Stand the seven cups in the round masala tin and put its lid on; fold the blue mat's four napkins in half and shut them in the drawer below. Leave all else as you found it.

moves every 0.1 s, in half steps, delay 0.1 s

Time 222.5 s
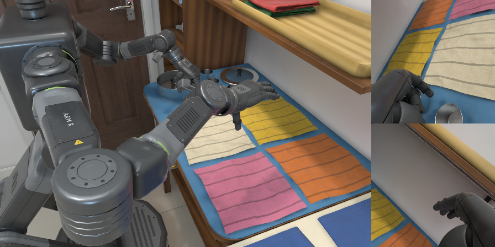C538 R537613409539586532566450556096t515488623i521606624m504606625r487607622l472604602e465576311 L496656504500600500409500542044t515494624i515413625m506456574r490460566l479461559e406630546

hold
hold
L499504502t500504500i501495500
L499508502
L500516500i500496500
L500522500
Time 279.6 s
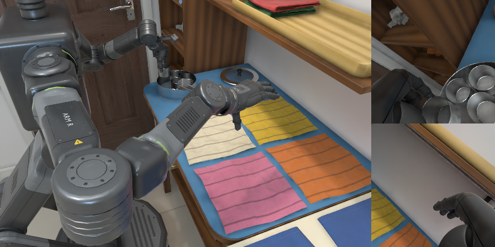C538 R537613409539586532566450556096t515488623i521606624m504606625r487607622l472604602e465576311 L468651553500600499474499403033t515487624i515423625m506455562r490457556l478458551e391635544

hold
L500500500
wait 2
L500504500
L500510500t500487498
L500520500
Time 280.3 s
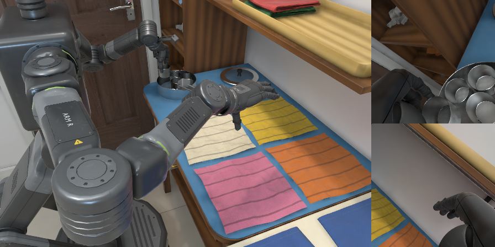C538 R537613409539586532566450556096t515488623i521606624m504606625r487607622l472604602e465576311 L468652553500600499474499403033t515487624i515423625m506455562r490457556l478458551e391635544

L500530500
L500534500
L500534500501498498500
L500534500
L500532500
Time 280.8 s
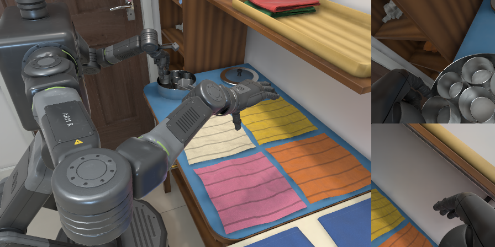C538 R537613409539586532566450556096t515488623i521606624m504606625r487607622l472604602e465576311 L468661553500600500475500403033t514487624i515423625m506455562r490457556l478458551e387638541

L499526502
L497520501
L500514500
L500508500
hold
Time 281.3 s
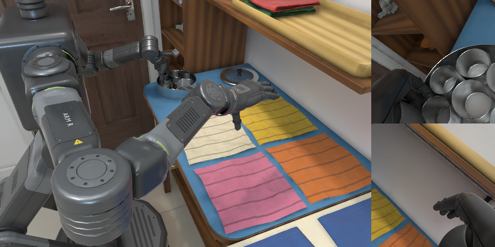C538 R537613409539586532566450556096t515488623i521606624m504606625r487607622l472604602e465576311 L468666553500600500475500403033t514487624i515423625m506455562r490457556l478458551e386639540

hold
Lt501494500i501506500
Lt500501500i500501500
Li500499500
Lt500501500i500498500
Lt500502500i500498500
Lt500503500i500497500
Lt500503500i500495500m500501504r500500503l500501503
Lt500501500i500496500m500501506r500501504
Lt501500500m500499507r500502507l501502506
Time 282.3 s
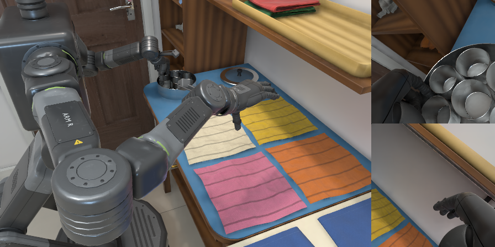C538 R537613409539586532566450556096t515488623i521606624m504606625r487607622l472604602e465576311 L468666553500600500475500403040t514491624i515417626m506456565r490458557l478459552e386639540

Lm500500506l500501503
Lm500500505r500500504
Lm500501504r500500502l500500502
Lr500500502
hold
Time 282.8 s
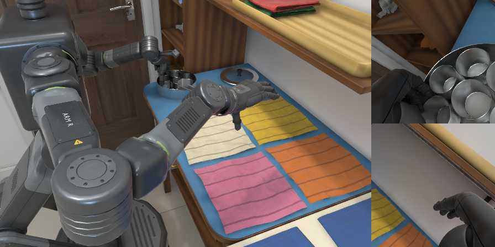C538 R537613409539586532566450556096t515488623i521606624m504606625r487607622l472604602e465576311 L468666553500600500475500403040t515491624i515416626m506457574r490459565l478460558e386639540

Lr500500502l500500502
L499496502
L499492502l501500501
L500484500
L500476500
L504468500500502500500e512488514
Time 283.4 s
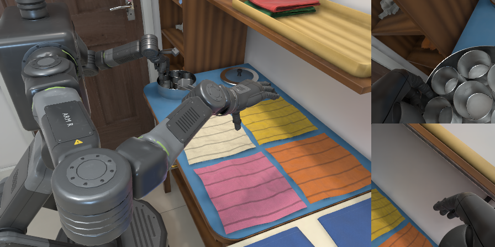C538 R537613409539586532566450556096t515488623i521606624m504606625r487607622l472604602e465576311 L468663553500600500475500403040t515491624i515416626m506457574r490459566l479460559e386638541

L510462498500504500500
L520464493500508500500
L535474489500514500500
L550484484500522500500
L563492479500526500500
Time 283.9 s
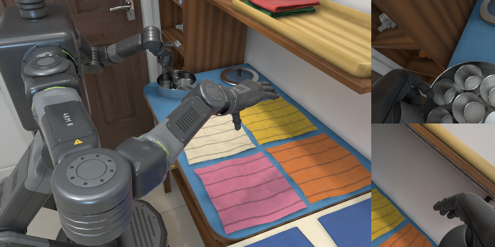C538 R537613409539586532566450556096t515488623i521606624m504606625r487607622l472604602e465576311 L475656550500600500464500407040t515491624i515416626m506457574r490459566l479460559e394636543

L571498476500528500500
L575500473500530500500
L576500474500532500500
L576500474500532500500
L574500475500532500500
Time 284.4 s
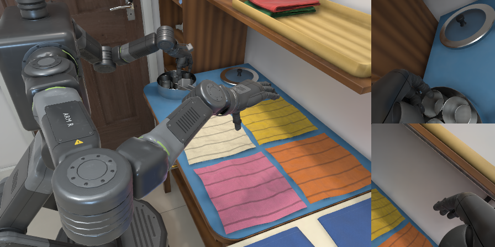C538 R537613409539586532566450556096t515488623i521606624m504606625r487607622l472604602e465576311 L496656543499600500440500420040t515491624i515416626m506457574r490459566l479460559e408635540

L574498475499532497500
L574498475499532497500
L574500475501530498500
L574500475500530500500
L574500475498532499500
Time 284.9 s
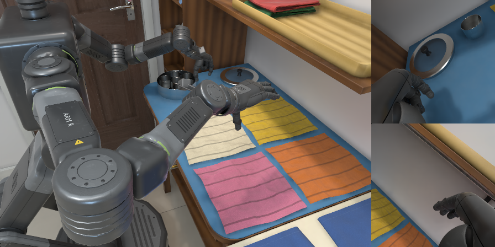C538 R537613409539586532566450556096t515488623i521606624m504606625r487607622l472604602e465576311 L516656536499600500419499441040t515491624i515416626m506457574r490459566l479460559e422631537

L574498475499532497500
L574498475501530498500
L574498475501530498500
L574500475499530497500
L567500476498528499500
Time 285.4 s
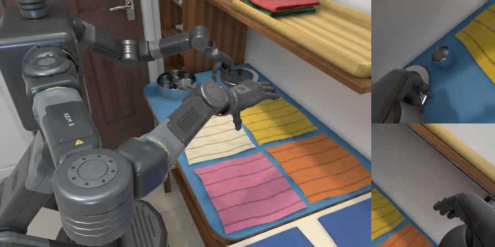C538 R538613409539586532566450556096t515488623i521606624m504606625r487607622l472604602e465576311 L537656529499600500406500467040t515491624i515416626m506456574r490459566l479460559e437624531

L558498481500524500500
L543498486501520498500
L525498491501512498500
L512498497501506498500
hold
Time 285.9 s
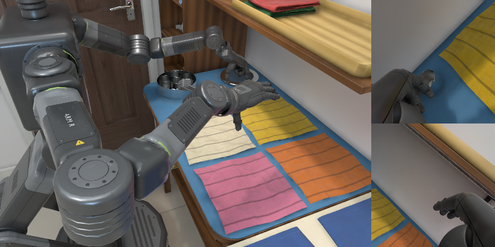C538 R538613409538586532566450556096t515488623i521606624m504606625r487607622l472604602e465576311 L548656525499600501402500482040t515491624i515416626m506456574r490459566l479460559e446618526

hold
L498498499498500499500
hold
L497498501
B504500500
B515500500
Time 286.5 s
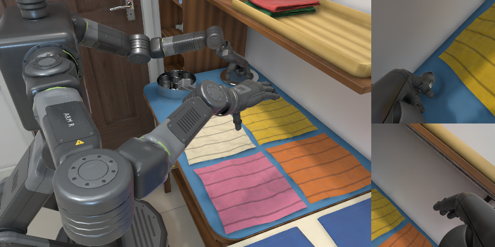C538 R538613409539586532566450556096t515488623i521606624m504606625r487607622l472604602e466576311 L548656525500600500402500483040t515491624i515416626m506456574r490459566l479460559e447618526

B529500500
B541500500
B545500500
B541500500
B532500500
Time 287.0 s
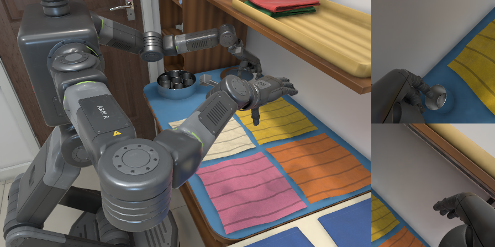C538 R556614416538587532566450556096t515488623i521606624m504606625r487607622l472604602e485576319 L566657531499600500402499483040t515491624i515416626m506456574r490459566l479460559e466618533

B517500500
hold
hold
hold
hold
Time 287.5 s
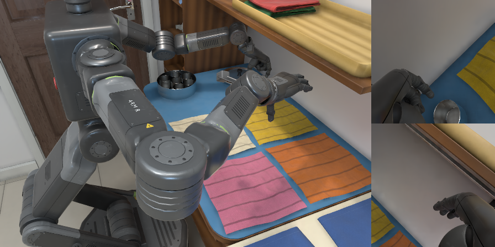C538 R560612417539586532566449555096t515488623i521606624m504606625r487607622l472604602e488576320 L570655533500600500402500483040t515491624i515416626m506456574r490459566l479460559e469618534

hold
hold
hold
hold
hold
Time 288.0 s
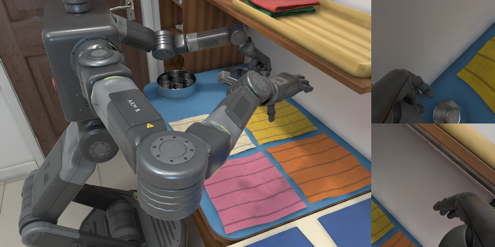C538 R561613418538587532566450556096t515488623i521606624m504606625r487607622l472604602e489576320 L571656534500600500402500483040t515491624i515416626m506456574r490459566l479460559e469618534

Li500499500
L502500501t500506500i500494500
L504502502t500507500i500493500
L504506502
L504510502
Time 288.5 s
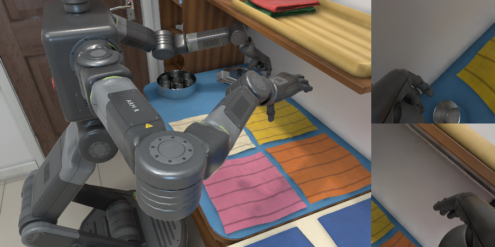C538 R561613418538586532566450556096t515488623i521606624m504606625r487607622l472604602e489576320 L572657534500600500402500483048t515496624i515410626m506456574r490459566l479460559e470618533

L504514502
L504518502
L502522501
L497524501
L497524501
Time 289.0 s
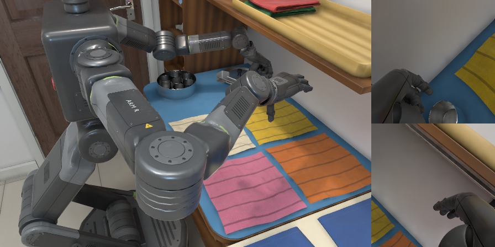C538 R561613418538586532566450556096t515488623i521606624m504606625r487607622l472604602e489576320 L573662534500600500402500483050t515498624i515409626m506456574r490459566l479460559e471618532

L497522501
L498514499
L497508501
hold
hold
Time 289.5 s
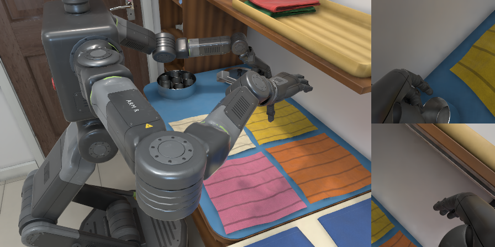C538 R561613418538586532566450556096t515488623i521606624m504606625r487607622l472604602e489576320 L573667534500600500402500483050t515498624i515409626m506456574r490459566l479460559e471619531

hold
L499498502
Lt500496500i500502500
Lt500494500i500504500
Lt500494500i500504500
Lt500494500i500504500
Lt500495500i500504500
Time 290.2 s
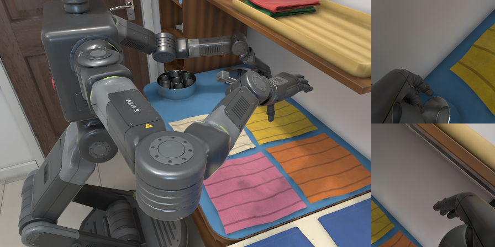C538 R561613418538586532566450556096t515488623i521606624m504606625r487607622l472604602e489576320 L573667534500600500402500483043t515492624i515413626m506456574r490459566l479460559e471619530

Lt500495500i500504500
Lt500496500i500504500
Li500504500
Lt500497500i500505500
Lt500497500i500505500
